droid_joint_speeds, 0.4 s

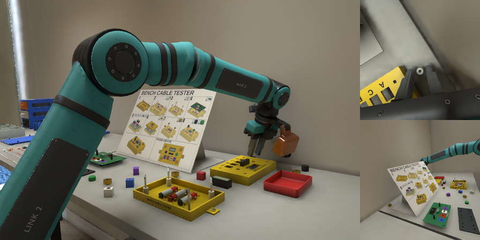R joints 0 27 76 22 74 94, 936 76 36, 6 36 -93, 98 -18 0, 25. Camera 160 -493 281, 61 78 -13, 79 -62 -3

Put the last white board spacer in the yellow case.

[0.00, 0.01, 0.02, 0.00, -0.02, -0.01, 0.91]
